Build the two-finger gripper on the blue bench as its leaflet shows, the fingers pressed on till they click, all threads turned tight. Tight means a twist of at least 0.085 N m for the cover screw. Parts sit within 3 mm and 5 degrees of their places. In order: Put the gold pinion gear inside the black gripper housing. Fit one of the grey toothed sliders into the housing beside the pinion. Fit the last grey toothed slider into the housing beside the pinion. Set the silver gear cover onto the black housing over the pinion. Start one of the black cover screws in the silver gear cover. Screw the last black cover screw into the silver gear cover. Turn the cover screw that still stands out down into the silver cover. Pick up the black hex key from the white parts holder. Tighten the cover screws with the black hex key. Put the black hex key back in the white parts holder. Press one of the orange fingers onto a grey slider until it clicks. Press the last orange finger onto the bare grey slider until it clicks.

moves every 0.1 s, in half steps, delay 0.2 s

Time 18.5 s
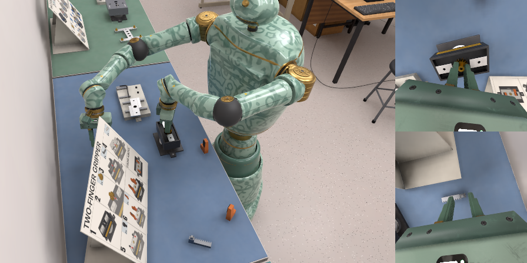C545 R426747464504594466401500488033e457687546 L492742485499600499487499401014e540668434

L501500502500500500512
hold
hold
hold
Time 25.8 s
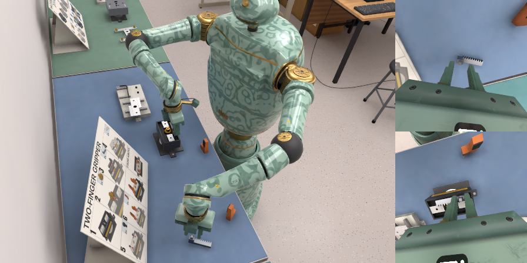C545 R500738478512599503532499405017e458675538 L517748374500600500597501475032e581672403

R498500501508500474500
R497502499510500473500
R499504498509500476500
R500504500
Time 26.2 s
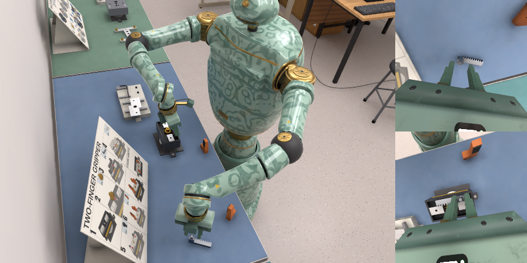C545 R500739478526596508532500405017e458677539 L517748374500600500597501475032e581672403

R498502501
R501500502500500500500
R501500502
hold
hold
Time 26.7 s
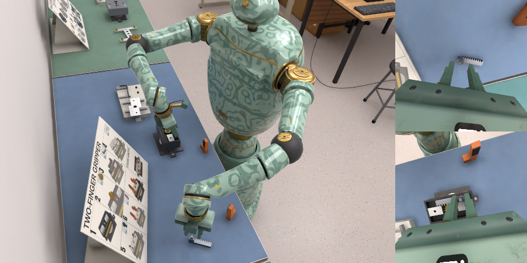C545 R500740478533594511532500405017e458680539 L517748374499600500597501475032e581672403

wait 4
R501500502
R499502503
R499504503
R500506500
hold
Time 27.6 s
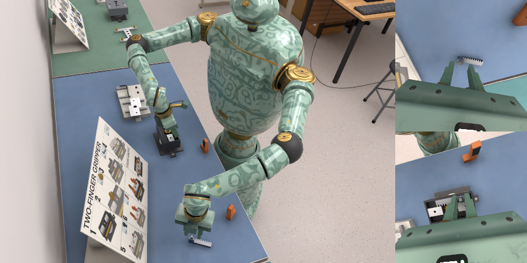C545 R500740478533594511532500405017e458680539 L517748374500600500597501475032e581672403

hold
hold
R501500502500500500511
hold
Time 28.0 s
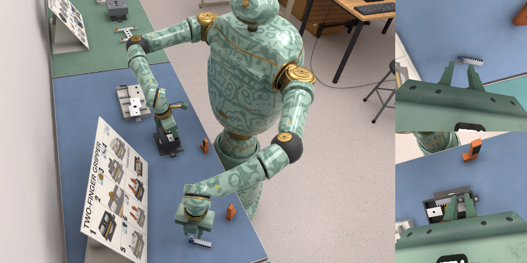C545 R500741478533594511532500405017e458680539 L517748374500600500597501475032e581672403

hold
hold
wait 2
R501478502 L498518501499498498500
R497458502 L497536502
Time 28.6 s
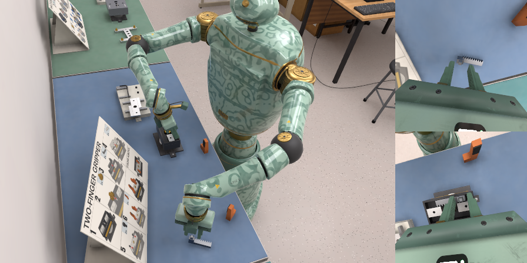C545 R500741478533594511532500405028e458681539 L517748374500600500597501475032e581672403

R475450501499508503500 L497544502
R449454500498518508500 L500538500
R421460500497528511500 L500524500
R401466501497534515500
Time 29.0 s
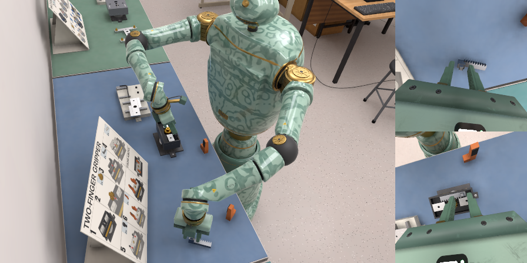C545 R496734478533594510528500404028e457677541 L517755374500600500597500476032e579676404

R389472501499538517500
R384472501500540519500e491480531
R381474503500540519500
R376474503502542520500
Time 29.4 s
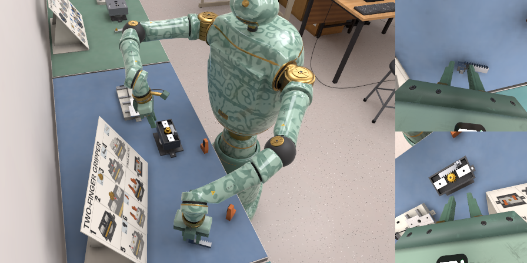C545 R475727478524597501504500400028e454670548 L516757374500600500597500475032e578678404

R382478505504540519500 L501498502
R386482504504540519500
R395494504504536519500
R407504504505532516500
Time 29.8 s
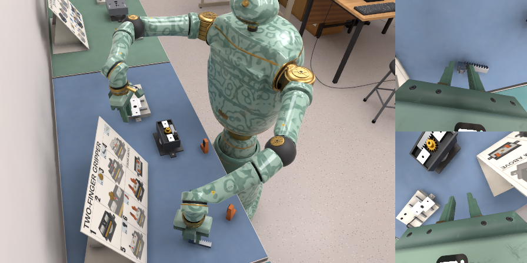C545 R450722479511599498475501403028e453666552 L517757374500600500597500476032e578678404

R435518504504522511500
R465528500501512506500
R487522501
R496508500501502502500
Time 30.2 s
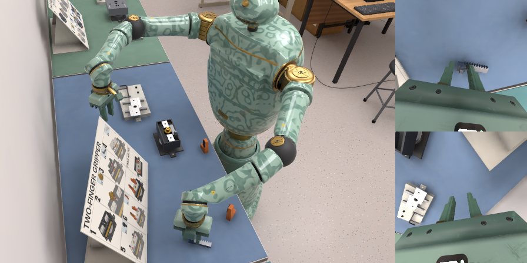C545 R434724480502600500456501410028e454665549 L517757374500600500597500476032e578678404

R500500500501500502500
hold
R503498501
hold
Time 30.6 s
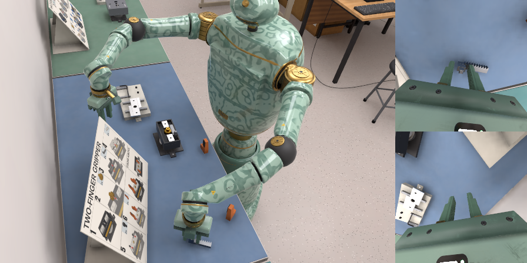C545 R432726479501600500455500411028e454666548 L517757374500600500597500476032e578678404

L500498500500500500468
hold
hold
hold
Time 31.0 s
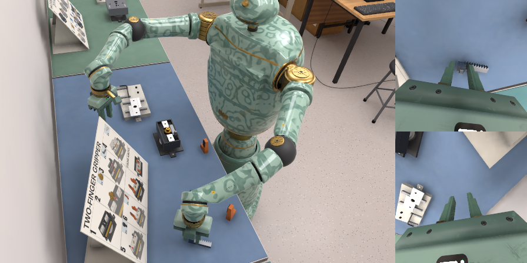C545 R432726480500600500455500411028e454666548 L517757374500600500597500475018e578678404

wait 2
L501490502
L500480504
L496466516500502500500
L491456536500508500500
L482450564500516500500e509462495
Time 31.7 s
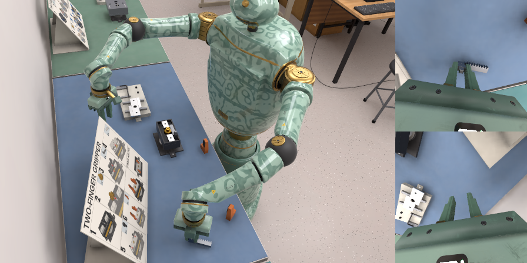C545 R432726479500600500455500411028e454666548 L516755374500600500597500476017e579677404

L475456591500522500500e502458499
L467464610502526499500
L465470618502528499500
L464474624502530499500
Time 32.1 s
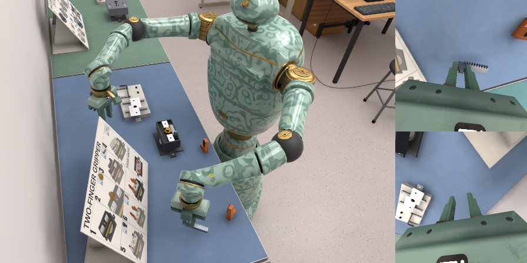C545 R432726479500600500455500411028e454666548 L513746386500600499594500466017e581669403

L463476626500532500500
L462474629500532500500
L464474628500532500500
L463476626502530499500
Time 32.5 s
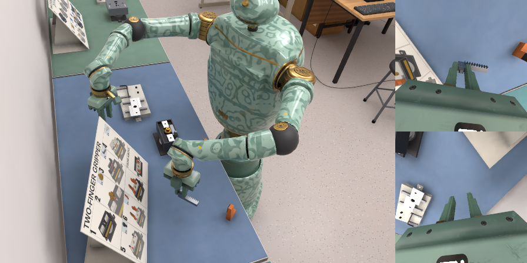C545 R432726479500600500455500411028e454666548 L506741411500600499585500447017e575664405

L464476628500530500500
L464476628500530500500
L464476628500532500500
L465476625500532500500
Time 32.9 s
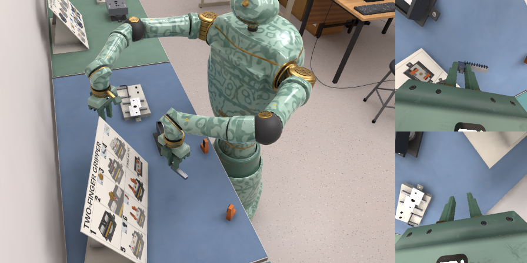C545 R432726479500600500455500411028e454666548 L499736438500600499571499430017e563661412

L464478624501530502500
L465480621501528502500
L467484617500528500500
L471494608500526500500
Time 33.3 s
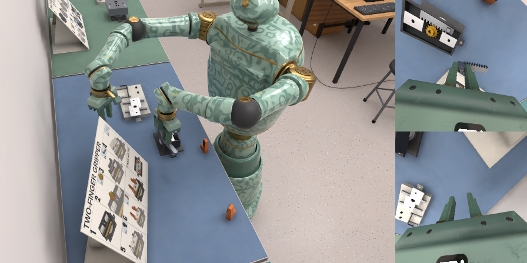C545 R432726480500600500455500411028e454666548 L492731464500600498553499415017e549658424

L475506596501524502500
L482520568501518502500
L490528538
L496522514500504500500
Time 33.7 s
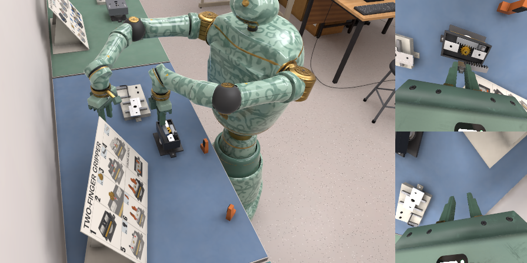C545 R432726480500600500455500411028e454666548 L485730487500600499536499407017e537659440

hold
L500500500
hold
L500500500502498499500
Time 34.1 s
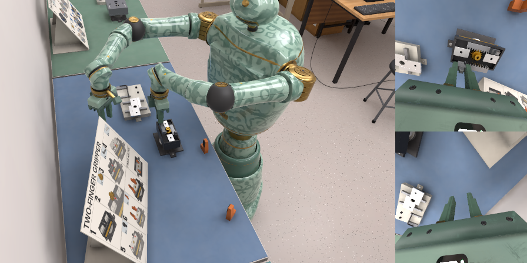C545 R432726479500600500455500411028e454666548 L484735492500600499532499405017e535662444

L502504499505498488500
L502510499507500477500
L500512500509500469500
L500512500510500471500
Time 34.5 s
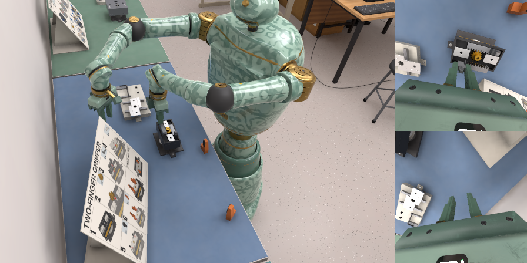C545 R432726480500600500455500411028e454666548 L484735491505600501533499405017e535663444

L501512502506500483500
L503512501
L500506500498500504500
L499502498498500508500
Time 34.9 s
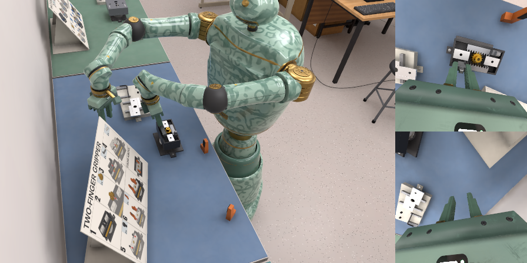C545 R432726480500600500455500411028e454666548 L484738492522597507532499405017e532669450

L499500498494500517500
L503500501490500527500
L503500501490500527500
L503502501493500523500
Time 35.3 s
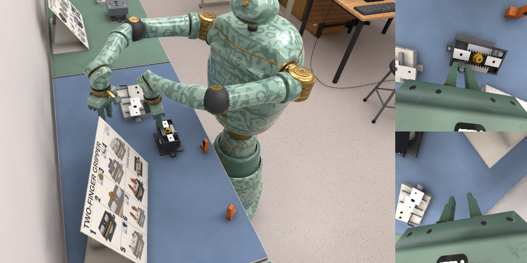C545 R432726480500600500455500411028e454666548 L484739492512599503532499405017e533669448

L503504501
L503502501498500504500
hold
hold
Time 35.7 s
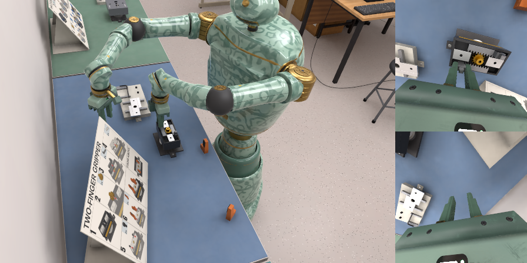C545 R432726480500600500455500411028e454666548 L484740492499600499532499405017e535665444

L500498500
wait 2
L501502502
L501504502
L501506502
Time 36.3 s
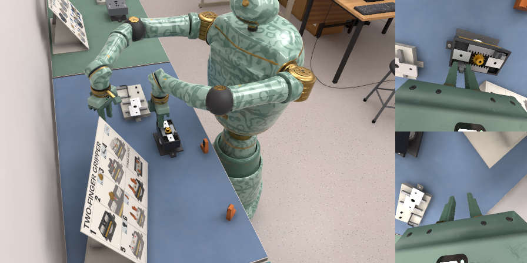C545 R432726480500600500455500411028e454666548 L484740492499600499532499405017e535666444

L503504501
L503502501
hold
hold
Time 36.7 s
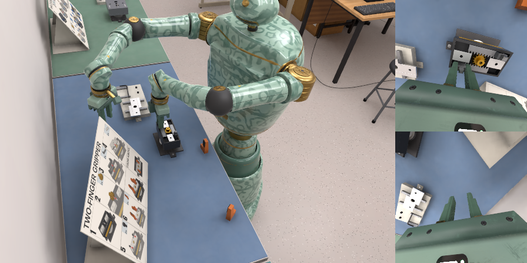C545 R432726480500600500455500411028e454666548 L484742492499600499532499405017e534666444

L500500500500500500511
hold
hold
hold
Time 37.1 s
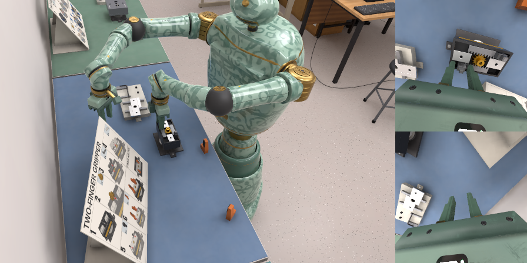C545 R432726480500600500455500411028e454666548 L484742492499600499532499405028e534666444

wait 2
L501478502
L501458502500506500500
L503452501495528499500
L503458501489554497500
L501468502486572499500
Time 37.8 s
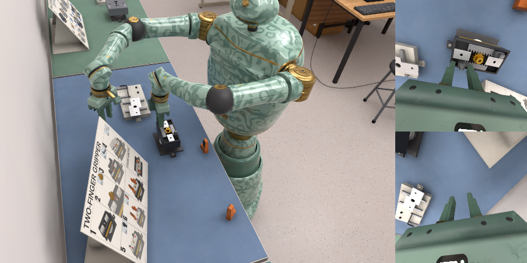C545 R432726480500600500455500411028e454666548 L484738492499600499531499405028e535664444

L499476503484580500500
L499482503484582500500
L499484503483584503500
L499486505485582506500
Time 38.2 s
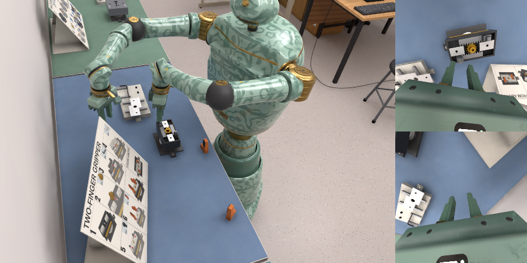C545 R432726480500600500455500411028e454666548 L484731492497599491485490402028e534662445

L496486505486584508500
L494484506488584512500
L497486506489582513500
L498488508492582514500
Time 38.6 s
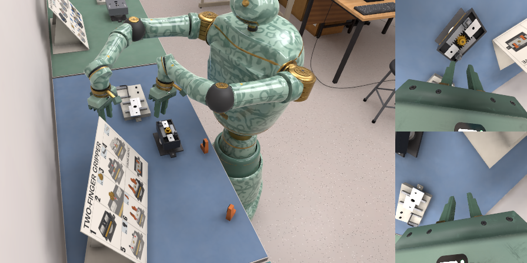C545 R432726480500600500455500411028e454666548 L483728493485598485433479429028e535663443

L497488511495582515500
L495486512496584516500
L498486513497584515500
L499486514502582515500
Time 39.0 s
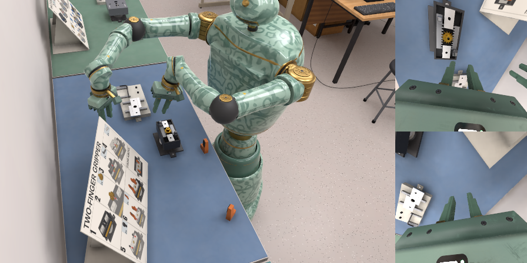C545 R432726480500600500455500411028e454666548 L482725494468594494408467481028e539670436

L502488515505582516497
L503488517506584515497
L505490516508584514500e527558482
L506492515512582512500e521554492
